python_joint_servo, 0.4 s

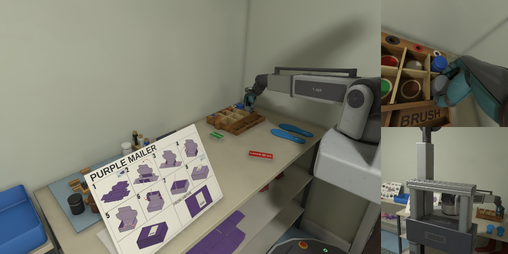R joints 27 79 178 0 -43 4, 736 -331 66, -1 4 -100, 86 -51 -4, 57, tips 15 10 122, 23 84 123, 6 81 123, -8 30 70, -18 31 63. Torso joints 706. Base. Camera -63 892 675, 66 -60 -46, -68 -73 -2
arm.servo_j([0.478, 1.372, 0.178, -0.003, -0.750, 0.068])
arm.gripper.move(0.057)
arm.move_thumb(0.015, 0.010, 0.122)
arm.move_index(0.023, 0.084, 0.123)
arm.move_middle(0.006, 0.081, 0.123)
arm.move_ring(-0.008, 0.030, 0.070)
arm.move_little(-0.018, 0.031, 0.063)
torso.move(0.706)
base.move(0.000, 0.000, 0.000)

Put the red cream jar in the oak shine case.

arm.servo_j([0.471, 1.410, 0.171, -0.008, -0.788, 0.077])
arm.gripper.move(0.055)
arm.move_thumb(0.015, 0.013, 0.122)
arm.move_index(0.024, 0.082, 0.123)
arm.move_middle(0.006, 0.082, 0.122)
arm.move_ring(-0.009, 0.031, 0.075)
arm.move_little(-0.017, 0.031, 0.069)
